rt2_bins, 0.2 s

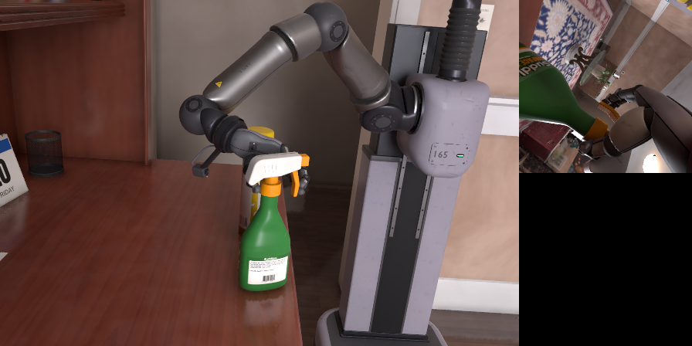R 447 -407 931, 90 28 -35, -30 95 -2, 61, tips 13 3 105, 19 78 106, 5 77 105, -9 34 55. Camera 1124 -454 1199, -94 2 -34, 0 100 7

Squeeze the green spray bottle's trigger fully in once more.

0 128 128 127 128 128 128 68 128 127 128 128 129 128 128 129 128 128 128 128
